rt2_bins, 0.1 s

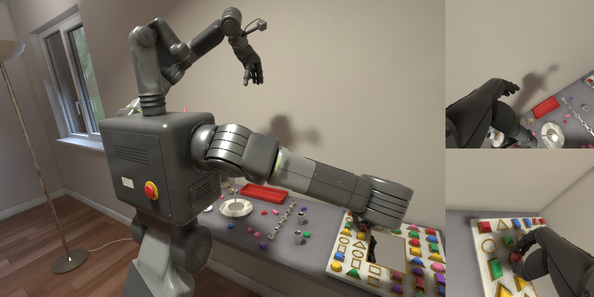R 494 -460 40, 0 0 -100, 67 -74 0, 18, tips 15 30 124, 24 62 126, 6 63 125, -10 43 56, -22 41 51. L 420 -66 591, 0 0 -100, -100 0 0, 96, tips 15 12 123, 21 -106 124, 4 -106 125, -13 -107 122, -28 -104 102. Base. Camera -379 -496 608, 76 58 -29, 58 -81 -9

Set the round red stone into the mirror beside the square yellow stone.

0 128 128 127 128 128 128 247 128 128 128 128 128 128 128 128 128 128 128 128 128 128 128 128 128 128 128 128 128 0 128 128 128 128 128 128 128 128 128 128 128 128 128 128 128 128 128 128
